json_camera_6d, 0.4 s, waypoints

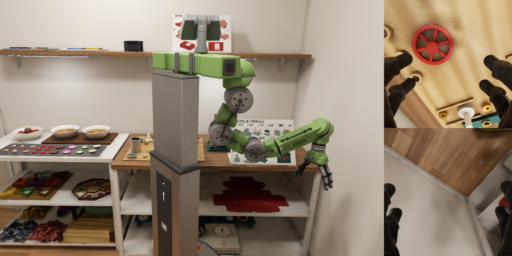R 563 241 1241, -2 95 30, -59 -25 77, 126, tips 18 -74 147, 18 74 147, -18 74 147, -18 -74 147. L -108 -7 2002, -2 95 30, -44 26 -86, 88, tips 18 52 146, 18 -52 147, -18 -53 146, -18 52 146. Base. Camera 1522, 1 -95 -30
{"right": {"position": [0.563, 0.241, 1.241], "rotation": [-0.807, 0.164, -0.568, -0.591, -0.251, 0.767], "gripper": 0.126, "thumb": [0.018, -0.074, 0.147], "index": [0.018, 0.074, 0.147], "middle": [-0.018, 0.074, 0.147], "ring": [-0.018, -0.074, 0.147]}, "left": {"position": [-0.108, -0.007, 2.002], "rotation": [0.895, 0.149, -0.420, -0.445, 0.262, -0.856], "gripper": 0.088, "thumb": [0.018, 0.052, 0.146], "index": [0.018, -0.052, 0.147], "middle": [-0.018, -0.053, 0.146], "ring": [-0.018, 0.052, 0.146]}, "base": [0.000, 0.000, 0.000]}

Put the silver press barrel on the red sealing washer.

{"right": {"position": [0.561, 0.241, 1.239], "rotation": [-0.807, 0.167, -0.567, -0.591, -0.252, 0.766], "gripper": 0.126, "thumb": [0.018, -0.074, 0.147], "index": [0.018, 0.074, 0.147], "middle": [-0.018, 0.074, 0.147], "ring": [-0.018, -0.074, 0.147]}, "left": {"position": [-0.110, -0.008, 1.999], "rotation": [0.896, 0.148, -0.420, -0.445, 0.264, -0.856], "gripper": 0.089, "thumb": [0.018, 0.052, 0.146], "index": [0.018, -0.053, 0.147], "middle": [-0.018, -0.052, 0.146], "ring": [-0.018, 0.052, 0.146]}, "base": [-0.056, -0.029, -0.073]}
